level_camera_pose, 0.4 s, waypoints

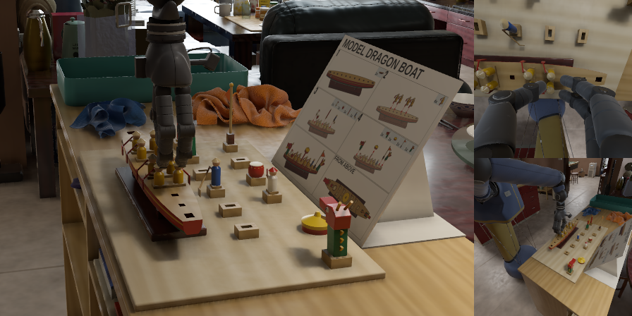R -100 388 1160, 2 100 -5, 30 -6 -95, 24, tips 0 -24 176, 15 22 178, -15 23 178. Camera 525, 1 32 95, 100 -2 0
R475597540502600495530494405024t500500500i500500500m500500500

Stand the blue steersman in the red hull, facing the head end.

R476592542502600496499496400024
